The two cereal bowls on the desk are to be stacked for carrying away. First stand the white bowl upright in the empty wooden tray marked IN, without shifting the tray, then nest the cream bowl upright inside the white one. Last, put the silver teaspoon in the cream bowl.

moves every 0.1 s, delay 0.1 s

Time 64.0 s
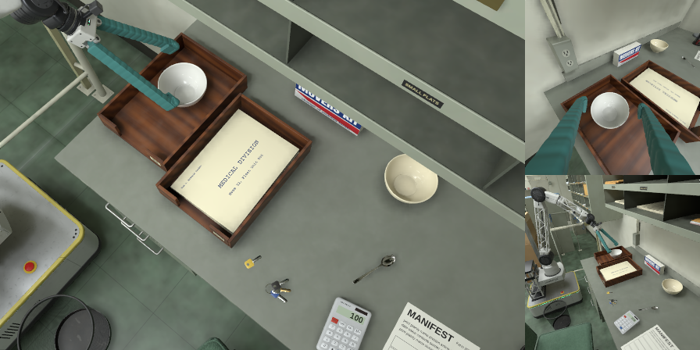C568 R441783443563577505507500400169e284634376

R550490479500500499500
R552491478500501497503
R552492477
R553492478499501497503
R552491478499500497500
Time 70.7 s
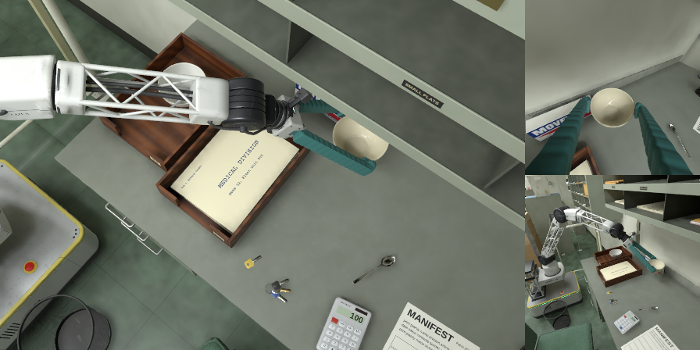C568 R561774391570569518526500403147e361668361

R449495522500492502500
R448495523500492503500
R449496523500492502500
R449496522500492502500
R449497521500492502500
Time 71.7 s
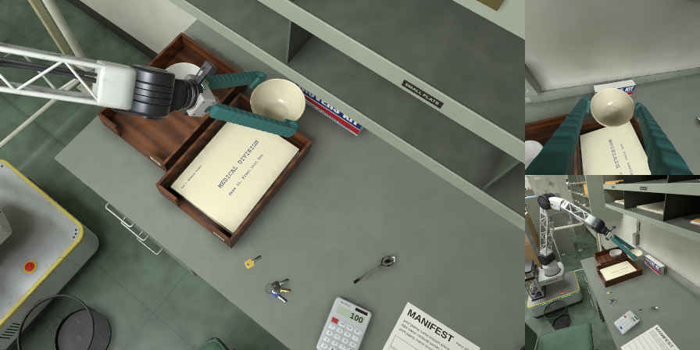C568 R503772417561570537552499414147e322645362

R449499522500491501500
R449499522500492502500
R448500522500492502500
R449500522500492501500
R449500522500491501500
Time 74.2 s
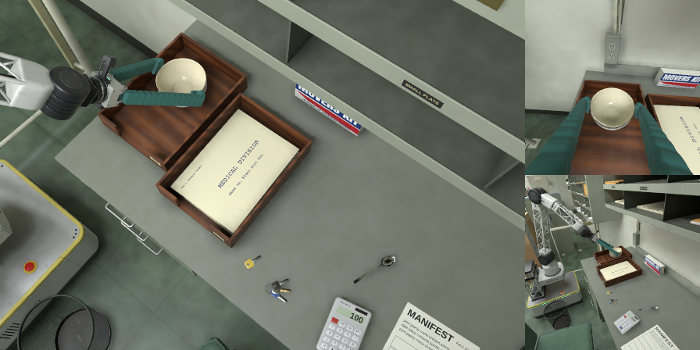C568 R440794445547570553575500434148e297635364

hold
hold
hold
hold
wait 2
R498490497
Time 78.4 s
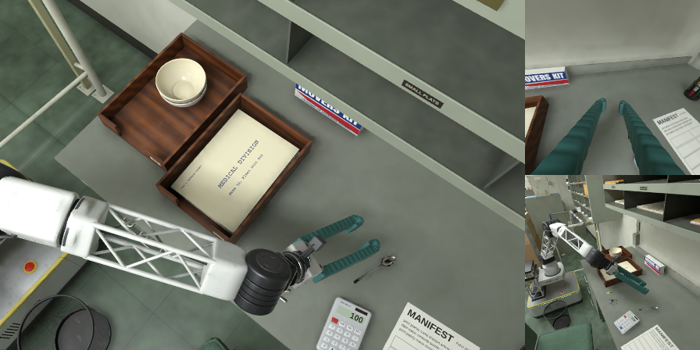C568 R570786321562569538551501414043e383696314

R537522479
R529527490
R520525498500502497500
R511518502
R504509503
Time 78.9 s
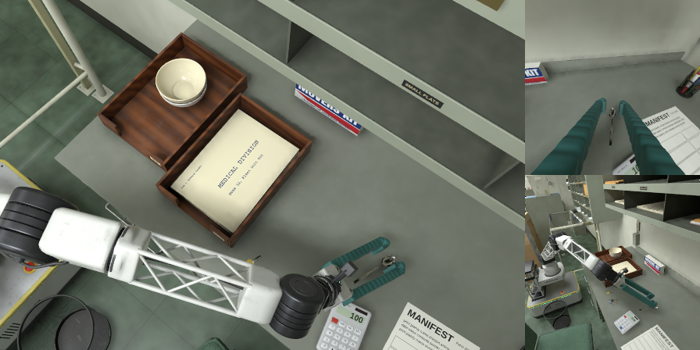C568 R585798313565568536548500412043e394712311

hold
hold
R499498500500500500500
hold
hold
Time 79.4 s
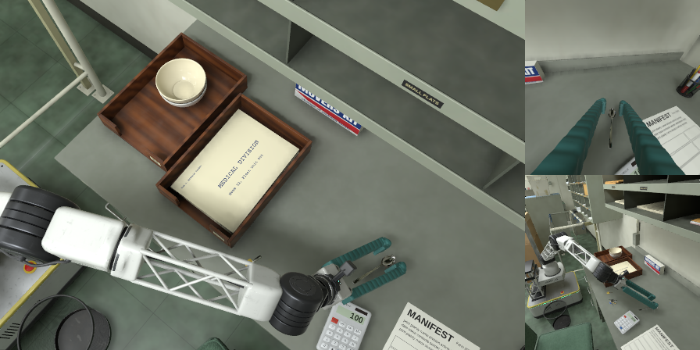C568 R586799314565567535548500412043e394712311

R500500500
hold
R497504498500501500500
R493511494500502500500
R491518492500502500500
R491524492500502500500
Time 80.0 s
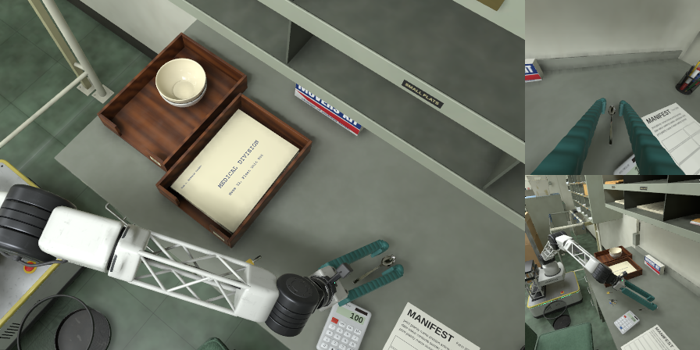C568 R583805311567567534545500411043e392709310

R493525495
R496519498
R499511500
R500504500
R500501500500501501497
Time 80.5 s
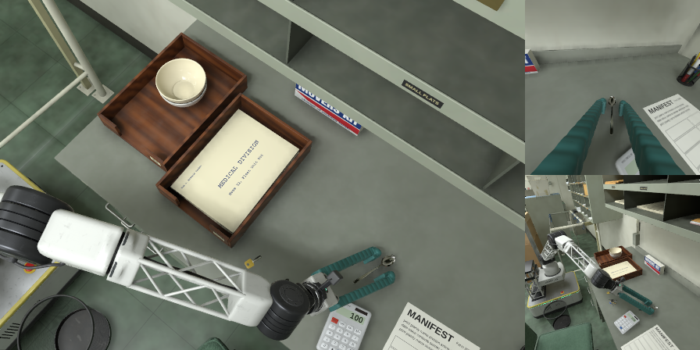C568 R582812310567566533545500411043e392709310

R500501501500501501509
R500501501500500500490
hold
R500501500500500500490
R500501500500500500490
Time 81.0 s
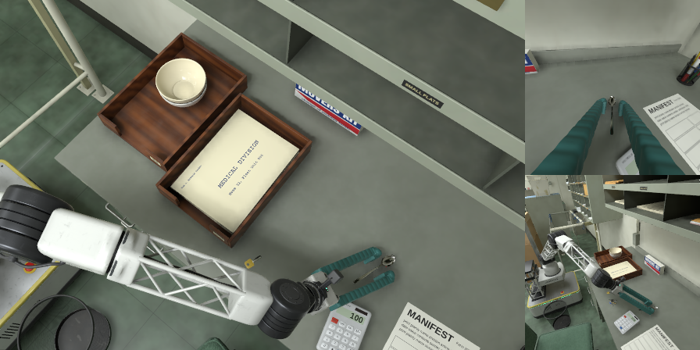C568 R582812310567567533544500410037e392709310

R500501500500500500490
R500501500500500500469
hold
hold
hold
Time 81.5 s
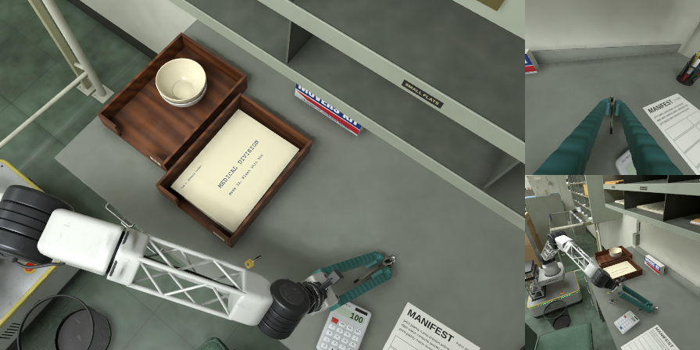C568 R582812310567567533544500410005e392709310

hold
hold
hold
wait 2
R499490502
R498478503
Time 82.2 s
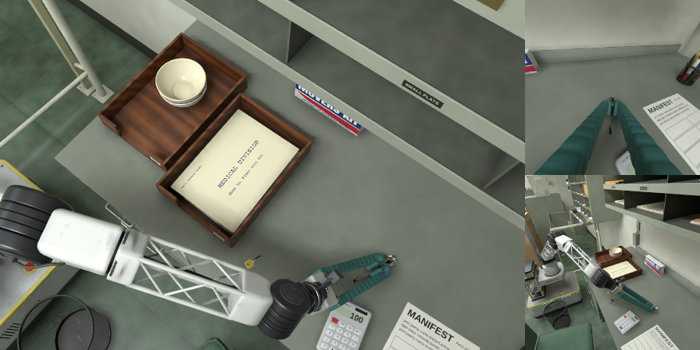C568 R582811310567567533544500410004e391709310

R496462504
R494454506
R487451512
R480455519500499501500
R472463526499499501500
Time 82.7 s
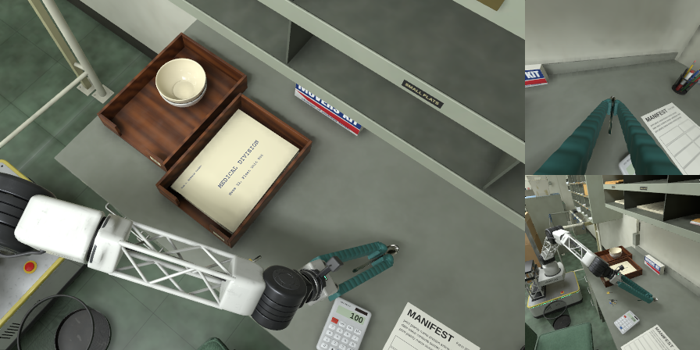C568 R577789316567567533544500410004e384697314

R466473531499499502500
R462481535499499503500
R460485537499498504500
R460487537
R460488537499497503500
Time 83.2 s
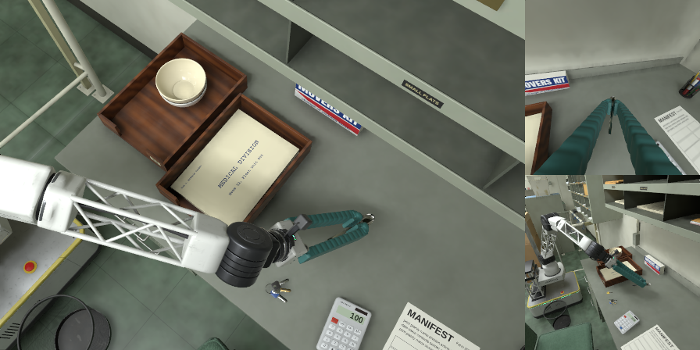C568 R557779334565569533545499411004e366675326

R461488537499497503500
R461489537499498504500
R460489537499498504500
R460489536499498504500
R460490537499498503500
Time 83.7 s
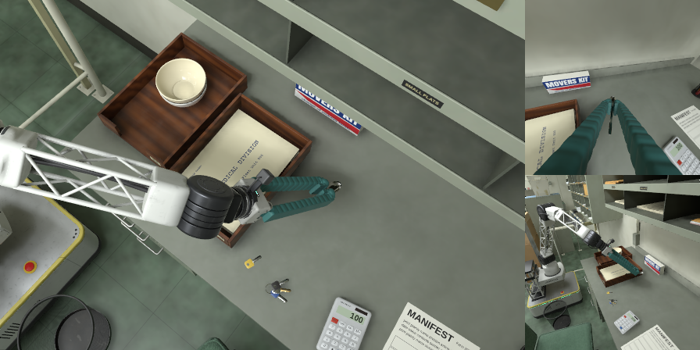C568 R537773355562571533547499412004e349660337

R460492537499498503500
R460492537499498503500
R460494537499498504500
R460495537499498504500
R460495537499498503500
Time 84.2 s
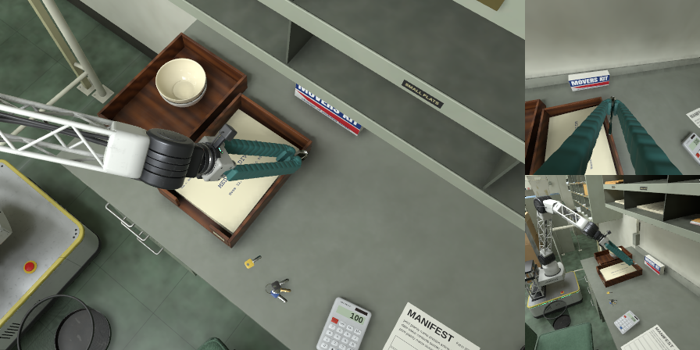C568 R516769375559574532549499413004e332649347

R460495537499498503500
R460496538499498503500
R460498537499498503500
R460499537500498503500
R459500537500498503500
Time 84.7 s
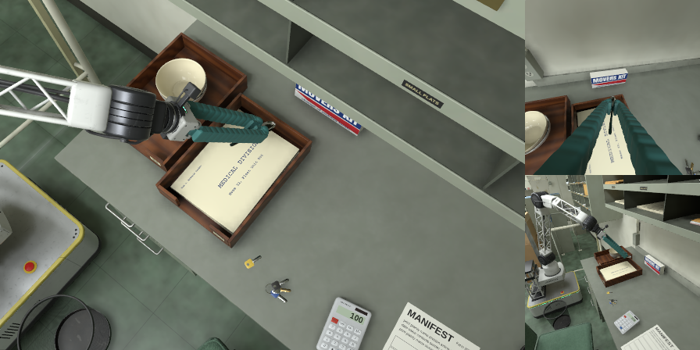C568 R495768396556576532551499414004e315641355

R460501537500497503500
R460501537499498503500
R460503537499498503500
R459502537499498503500
R460503537500498503500
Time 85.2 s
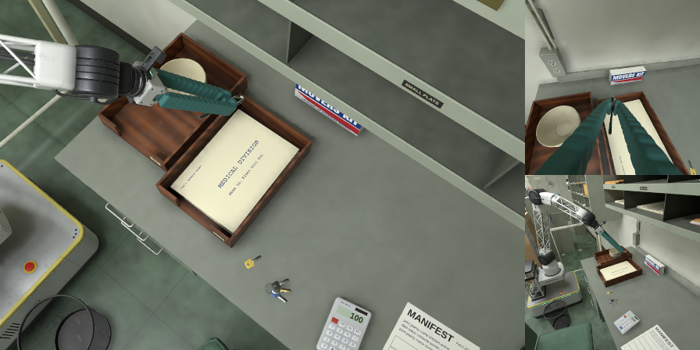C568 R472769418553579531553498415004e301636361

R460503538500498503500
R460504537500497503500
R460503537500497503500
R461504536500498503500
R463506534500499503500
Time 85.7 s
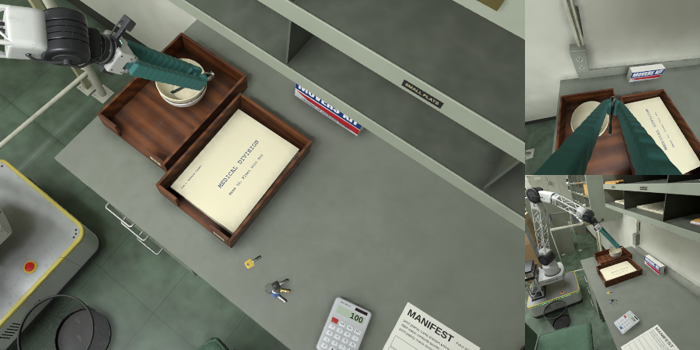C568 R453771437550581531555499416004e289634365

R467509530500498503500
R477513521
R486512512
R494508506
hold
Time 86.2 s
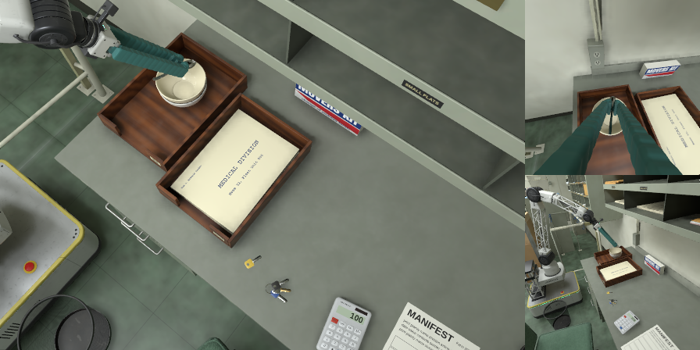C568 R442776447548582532556500417004e286633367

hold
hold
R500508499498500502500
R500517499496500505500
R500525500495501507500
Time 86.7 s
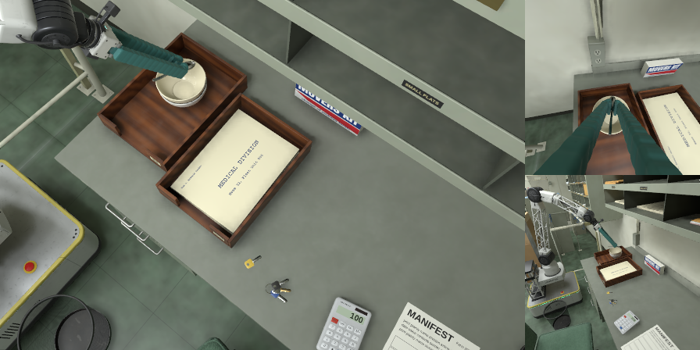C568 R442781447543585529556500417004e289634369

R500528500494501508500
R500527500494500508500
R500523500496500506500
R499516500498500503500
R499511500499500501516
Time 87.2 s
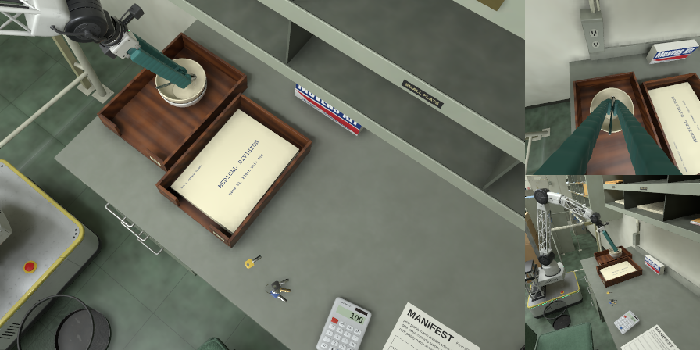C568 R442793447534591523556500417004e302638375

hold
hold
hold
R500500500
hold
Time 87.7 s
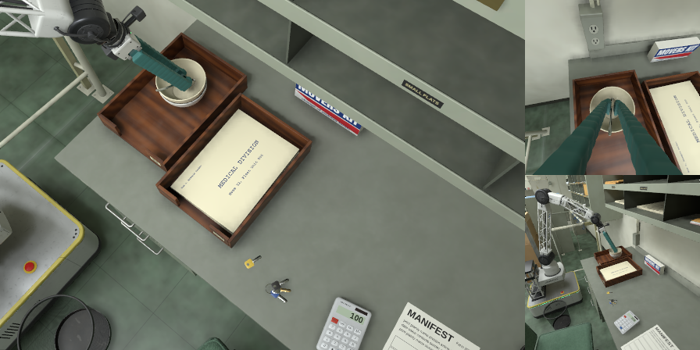C568 R442794447534591522556500417017e302638376

hold
hold
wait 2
R498490498500500500505
R496478497500500500517
R492465494
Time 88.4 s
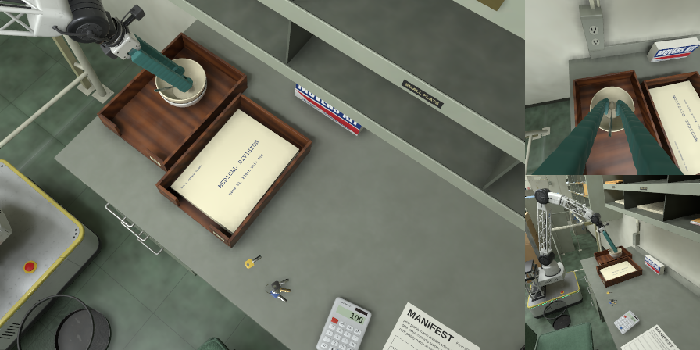C568 R441788446534591523556500417022e300637374

R488459491500500500540
R483454488
R479455486500500500540
R476455483500500500540
R476456482500500501540
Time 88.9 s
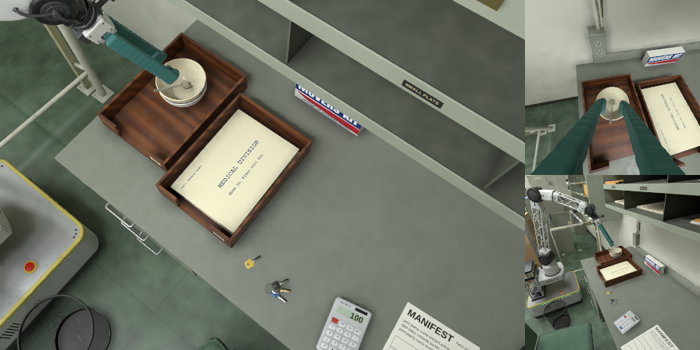C568 R431766440535591523556500417053e282632366

R477460483500500501540
R480465486499500501540
R484473490499500501540
R490483493499500501540
R495492496
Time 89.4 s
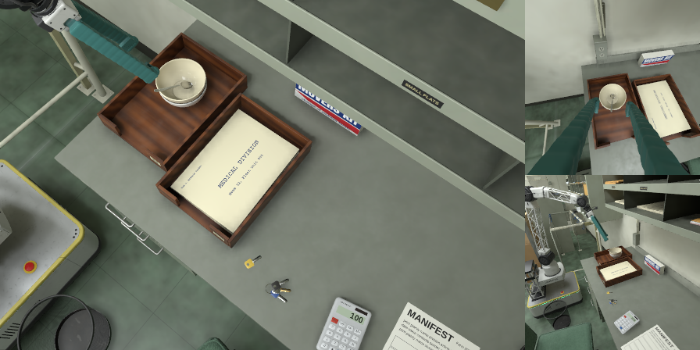C568 R422749433534591523556500417098e269630360

hold
hold
hold
hold
hold
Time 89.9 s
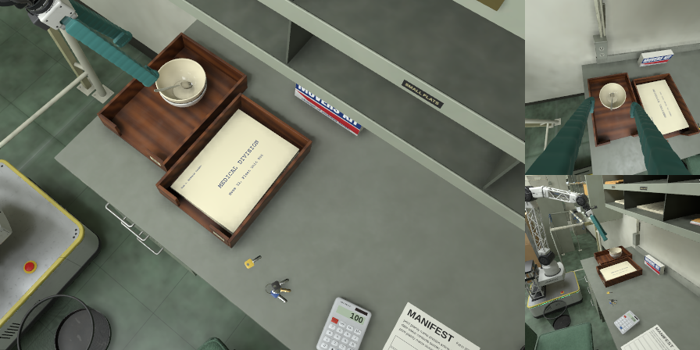C568 R421749433534591522556500417120e269630360

hold
hold
hold
hold
hold
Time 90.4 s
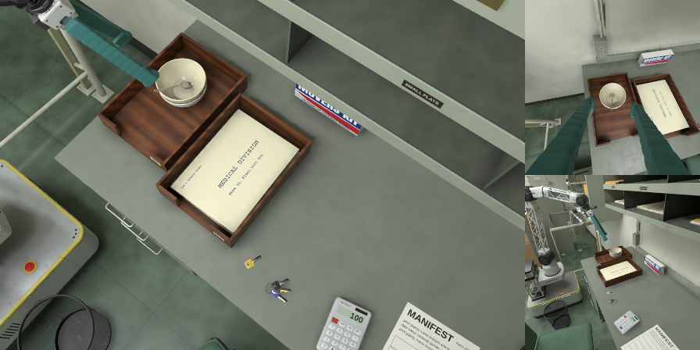C568 R421749433534591522556500417120e269630360

done
